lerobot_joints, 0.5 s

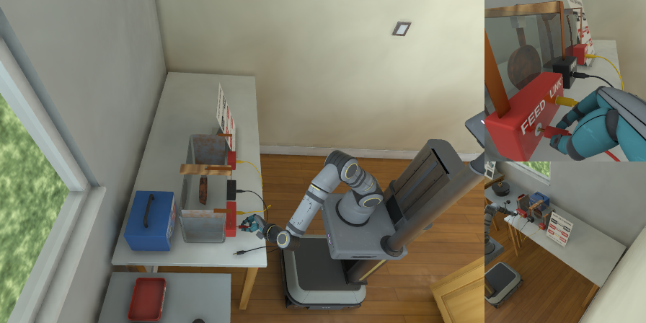R joints -3 37 35 104 93 -75 11, 549 108 899, 73 -2 -68, -2 -100 0, 0, tips 12 32 104, 14 51 106, 6 38 53. Torso joints 491. Base. Camera 627 629 1906, -6 -65 -76, -100 1 7
{"j1.pos": -3.2, "j2.pos": 37.4, "j3.pos": 34.9, "j4.pos": 103.6, "j5.pos": 92.7, "j6.pos": -74.6, "j7.pos": 11.3, "grip.pos": 0, "thumb_x.pos": 11.8, "thumb_y.pos": 31.5, "thumb_z.pos": 103.6, "index_x.pos": 13.6, "index_y.pos": 51.3, "index_z.pos": 105.9, "middle_x.pos": 5.5, "middle_y.pos": 37.7, "middle_z.pos": 52.6, "t1.pos": 491.3, "forward.pos": 0.0, "left.pos": 0.0, "turn_left.pos": 0.0}

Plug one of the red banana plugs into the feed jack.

{"j1.pos": -4.1, "j2.pos": 40.7, "j3.pos": 34.0, "j4.pos": 98.0, "j5.pos": 91.8, "j6.pos": -74.6, "j7.pos": 8.7, "grip.pos": 1, "thumb_x.pos": 20.4, "thumb_y.pos": 70.2, "thumb_z.pos": 77.4, "index_x.pos": 22.8, "index_y.pos": 11.2, "index_z.pos": 77.8, "middle_x.pos": 5.5, "middle_y.pos": 37.8, "middle_z.pos": 52.6, "t1.pos": 491.3, "forward.pos": 0.1, "left.pos": 0.1, "turn_left.pos": 0.0}
